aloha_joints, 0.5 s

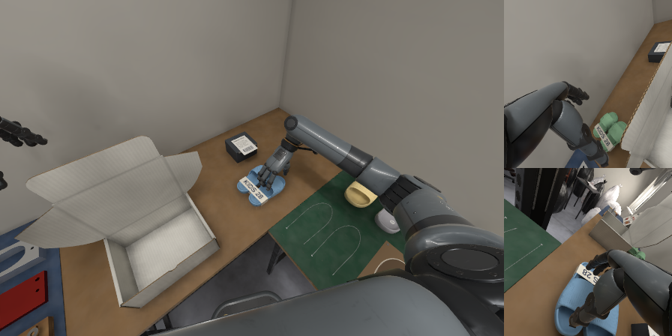R joints 36 47 -35 89 95 -90 -83, 521 -198 900, 0 1 -100, -45 89 1, 88, tips 17 -6 124, 28 99 124, 6 99 125, -17 100 121. L joints -10 79 36 131 78 -86 32, 462 394 1211, 0 0 -100, -100 0 0, 96, tips 17 13 122, 29 -106 123, 6 -107 125, -18 -107 121. Torso joints 726. Base. Head -12 50. Camera 126 -15 1476, 63 -13 -77, -21 -98 0
[-0.171, 1.373, 0.626, 2.287, 1.370, -1.498, 0.551, 1.00, 0.017, 0.013, 0.122, 0.029, -0.106, 0.123, 0.006, -0.107, 0.125, -0.018, -0.107, 0.121, 0.620, 0.827, -0.615, 1.546, 1.665, -1.566, -1.456, 0.92, 0.017, -0.006, 0.124, 0.028, 0.099, 0.124, 0.006, 0.099, 0.125, -0.017, 0.100, 0.121, 0.726, 0.000, 0.000, 0.000, -0.209, 0.874]

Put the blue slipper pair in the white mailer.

[-0.170, 1.373, 0.626, 2.285, 1.371, -1.498, 0.550, 1.00, 0.017, 0.013, 0.122, 0.029, -0.106, 0.123, 0.006, -0.107, 0.125, -0.018, -0.107, 0.121, 0.633, 0.810, -0.632, 1.521, 1.652, -1.572, -1.475, 0.92, 0.017, -0.006, 0.124, 0.028, 0.099, 0.125, 0.006, 0.100, 0.125, -0.018, 0.100, 0.121, 0.726, 0.000, 0.000, -0.001, -0.207, 0.872]
